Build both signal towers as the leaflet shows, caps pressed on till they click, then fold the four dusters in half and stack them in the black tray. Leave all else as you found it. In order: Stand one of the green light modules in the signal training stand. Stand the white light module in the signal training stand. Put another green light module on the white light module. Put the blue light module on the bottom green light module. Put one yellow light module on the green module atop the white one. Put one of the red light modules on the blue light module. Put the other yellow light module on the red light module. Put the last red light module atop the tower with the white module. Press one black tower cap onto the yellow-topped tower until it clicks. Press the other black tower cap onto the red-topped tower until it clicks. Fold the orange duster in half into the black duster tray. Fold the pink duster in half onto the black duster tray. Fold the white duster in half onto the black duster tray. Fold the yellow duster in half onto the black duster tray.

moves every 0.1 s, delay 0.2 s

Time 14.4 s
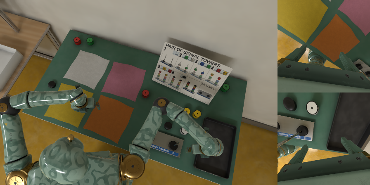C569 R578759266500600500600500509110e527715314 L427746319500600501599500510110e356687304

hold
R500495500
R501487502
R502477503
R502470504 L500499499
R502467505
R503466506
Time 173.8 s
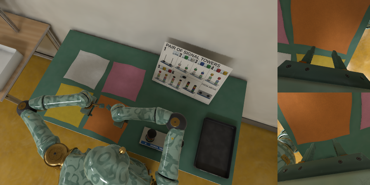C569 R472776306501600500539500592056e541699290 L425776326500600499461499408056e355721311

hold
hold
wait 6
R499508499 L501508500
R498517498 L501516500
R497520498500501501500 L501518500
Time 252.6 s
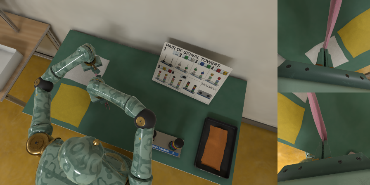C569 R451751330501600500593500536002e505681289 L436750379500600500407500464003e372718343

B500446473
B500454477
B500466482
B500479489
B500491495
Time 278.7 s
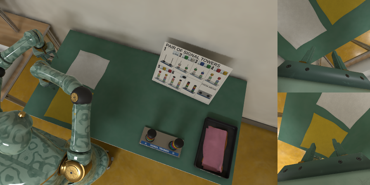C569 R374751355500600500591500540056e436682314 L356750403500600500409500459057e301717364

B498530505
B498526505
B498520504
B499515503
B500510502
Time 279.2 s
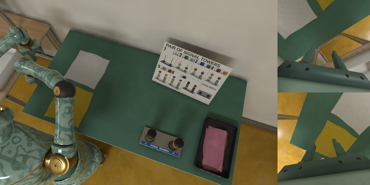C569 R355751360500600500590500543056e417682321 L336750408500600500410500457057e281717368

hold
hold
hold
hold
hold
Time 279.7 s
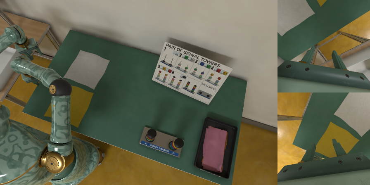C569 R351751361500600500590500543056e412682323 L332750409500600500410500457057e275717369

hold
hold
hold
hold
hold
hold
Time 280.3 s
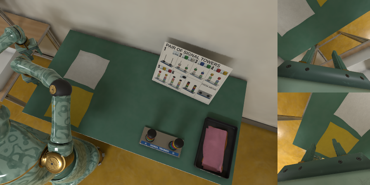C569 R351751361500600500590500543056e412682323 L332750409500600500410500457057e275717369

hold
B501500499
B503501494
B506501488
B507501486
B505501491
hold
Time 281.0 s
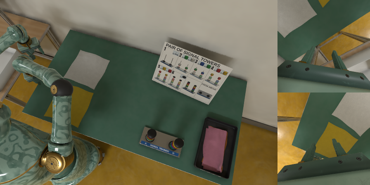C569 R354751363500600500591500541056e414682323 L336750411500600500409500459057e278717371

hold
hold
hold
hold
hold
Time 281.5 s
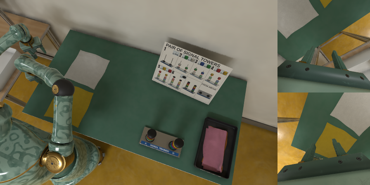C569 R355751363500600500592500540056e415682323 L338750412500600500408500460057e280717374

R506501501500498500500 L503501500500498500500
R514503505500496500500 L507503501500496500500
R523506508500494500500 L512505503500494500500
R529507510500491500500 L515507504500491500500
R533508512500490500500 L517508503500490500500
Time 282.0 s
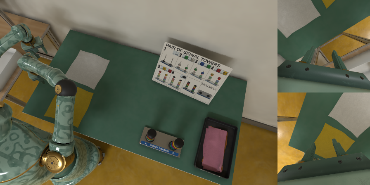C569 R360752365500600500590500544056e418683324 L340751413500600500410500456057e281717374

R537509513500489500493 L519509503501489500493
R538509514500488499500 L520509504501488500500
R538509515500488499500 L521509503500488500500
R536509516500489500500 L520509502500489500500
R535509516500489500493 L520509502501489500493
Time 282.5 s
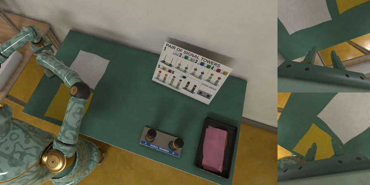C569 R379757373500600500579500562049e431690324 L350756415500600500421499438050e291718375

R536509516500489499500 L521510502501488499500
R536509516500488499500 L522509502501488499500
R535509516500488500500 L522509501500489500500
R535509517500489500493 L522509501500489500493
R535509517501489499500 L522509501501489500500
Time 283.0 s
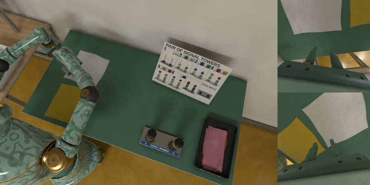C569 R399762382500600499563501578042e440699323 L362761416500600500437500422043e302720375

R533510517501489499500 L522510501501489500500
R529513516500490500500 L520513500501489500500
R526517515500491500500 L518517500500490499500
R520519512501492499500 L514518500500493499500
R514519508501494499500 L511518499501495500500
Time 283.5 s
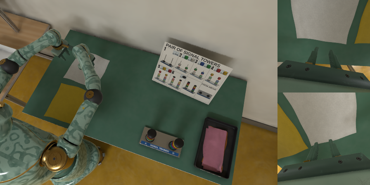C569 R417769392499600499545501589035e442709323 L374768417499600500455500411036e316721373

R509516506501496499500 L507516499501496500500
R505511504 L504512499
R502505501 L502506499500499500500
R500501500500500500500
hold
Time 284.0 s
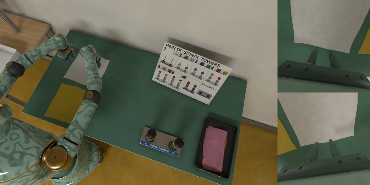C569 R424778396500600500538500593035e438716325 L379777417500600500462500407036e323725370

hold
hold
hold
L499499499
R499499500
hold
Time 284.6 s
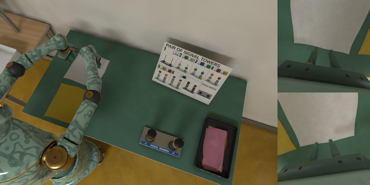C569 R424778396500600500538500593035e438716325 L379777417500600500463500407036e323725370

R499499499
hold
hold
hold
hold
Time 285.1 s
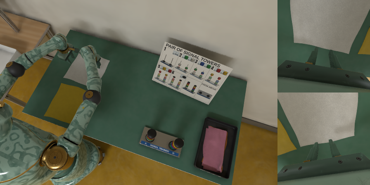C569 R423778396500600500538500593035e438716325 L379777417500600500463500407036e323725370

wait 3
R500502500 L500502500
R500506500 L500506500
R501510500 L500510499
R501512501 L501511499
R501513501 L501511500
R501513501 L500512500
R501513501 L500513499500501499500
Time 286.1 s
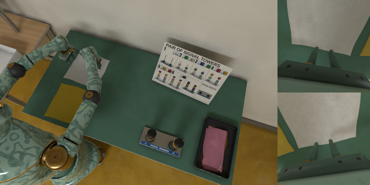C569 R424782396500600500538500593035e437719325 L379781417500600500463500407036e324727370

R501514500 L501512499
R501512500 L501511500
R500510500 L500510499
R500508500 L500507499
R500505500 L500505500
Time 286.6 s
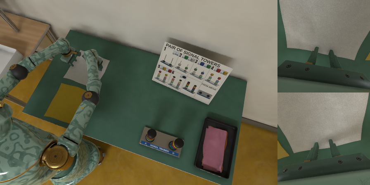C569 R424790397500600500538500593035e434723326 L379788417500600500462500408036e325730368

R500502500
R500502500
hold
hold
hold
hold
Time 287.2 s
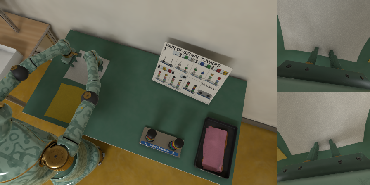C569 R424792397500600500538500593035e433725326 L379790417500600500462500408036e326731368

hold
hold
hold
R500502500500500500497 L500502500500500500496
hold
R500502500500500500497 L500502500500500500497
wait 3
R500502500500500500497 L500502500500499500497
hold
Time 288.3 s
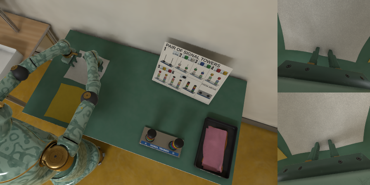C569 R424792397500600500538500593030e433725326 L379790417500600500462500408030e326731368

hold
hold
R500502500500500500496 L500502500499500500497
hold
L499502499500500500497
hold
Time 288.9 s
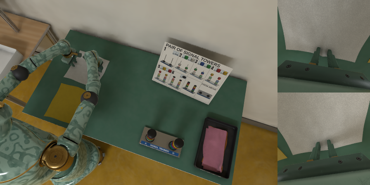C569 R424792397500600500538500593024e432725326 L379790417500600500462500407024e326731368

hold
hold
R500502499500500500496 L500502500500500500497
L500502500500500500508
R500502500500500500497
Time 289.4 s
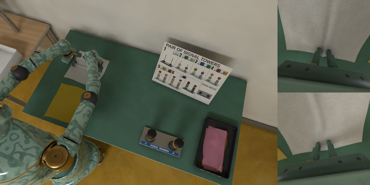C569 R424792397500600500538500593023e432725326 L379790417500600500462500407021e326731368

hold
hold
hold
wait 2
R500502500500500500503
hold
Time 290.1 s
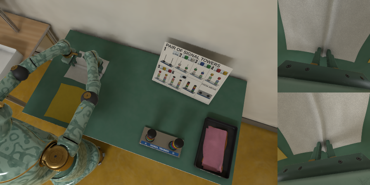C569 R424792397500600500538500593017e433725326 L379790417500600500462500408019e326731368

R500502500500500500497
hold
hold
R500502500500500500497 L499502500499500500495
hold
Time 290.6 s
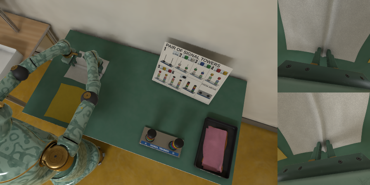C569 R424792397500600500538500593017e433725326 L379790417500600500462500408019e326731368

L500502500500500500500
R500502500500500500497
hold
R500502499500500500497 L499502500500500500495
hold
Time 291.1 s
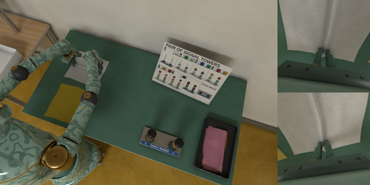C569 R424792397500600500538500593012e433725326 L379790417500600500462500408015e326731368

hold
R500502500500500500495 L499502500500500500495
L499502500500500500495
hold
hold
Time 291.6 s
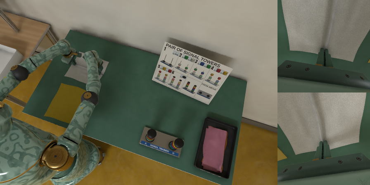C569 R424792397500600500538500593002e433725326 L379790417500600500462500408003e326731368

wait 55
R500497500e502494499 L499497500
R500491500500499500500 L499492500499499500500
R500484499 L499486499
R499480498 L499480499500499500500
R499476499 L499477499
R499475499500499500500 L499476499
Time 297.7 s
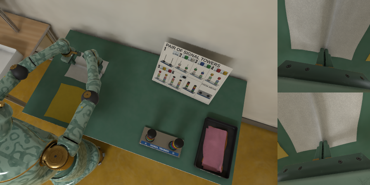C569 R424789397500600500537500593002e434722326 L379787417501600499463500407003e325730369

R499473499 L499475499500499500500
R498473498 L499474499
R499474499500499500500 L498474499
R498475499 L498476499
R496475497500501500500 L497476499
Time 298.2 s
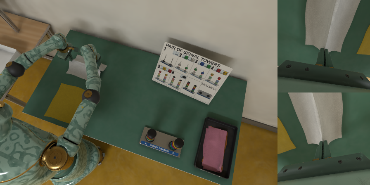C569 R424775397500600500536500593002e437714325 L379774417501600500464500407003e323724370

R494476496500502500500 L495477499500501501500
R491478495500502500500 L493477499500502501500
R489479493500503500500e503484497 L491479499500503500500
R487482491500504500500e504484497 L489481499500504500500
R485484490500505500500 L488485498499505500500
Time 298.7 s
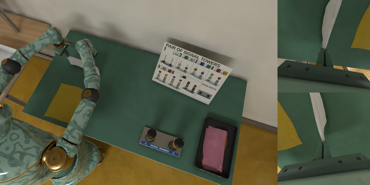C569 R421762396500600500538499593002e438707325 L377761416500600500462500407003e320718372

R483489489500506501500 L488489498499507500500
R481493489499507501500 L486492499500507500500
R478496487499508500500 L485495499500508501500
R477497486500508500500 L485498499500508500500
R477497486500509500500 L484498499500508500500
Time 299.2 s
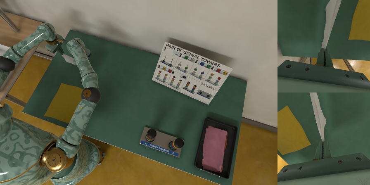C569 R413754390500600500547500588002e441700323 L370753416500600500453500412003e313715374

R477498487500509500500 L485498499500509500500
R476498487500508500500 L485498499500509500500
R476498487500508501500 L485498498500508501500
R476498487500508501500 L485498498500508501500
R475498487500508500500 L486498498500509500500
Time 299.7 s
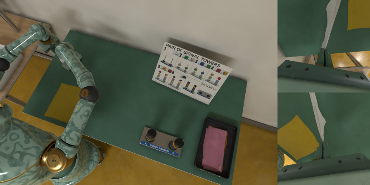C569 R400753383501600500561499579002e440696322 L362752416500600500439500421003e304716375

R475498487500509500500 L486498498500509500500
R475498488500509500500 L486498498499508500500
R475498488500508500500 L487498497499508500500
R475498488500508501500 L486498497500508500500
R475498487500508501500 L486498497500509500500
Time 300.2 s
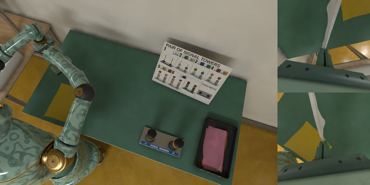C569 R386752376500600501574499568002e436691322 L354752415500600500427500432003e297717375

R475498488500509500500 L487498497500509500500
R475498489500508500500e483488500 L487498497500508501500
R474498489500508500500 L487498497500508500500
R474497489500509500500 L487497496500508500500
R475498489500508501500 L487498496500508500500
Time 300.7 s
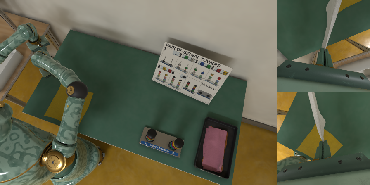C569 R372752370500600500583500555002e428686323 L347751414500600500417500445003e289718375

R477498490500507501500 L489498496500508500500
R480498492500506500500 L491498497500507500500
R485498494500505500500 L493498498500505500500
R489499496500504501500 L495499498500503501500
R495499498
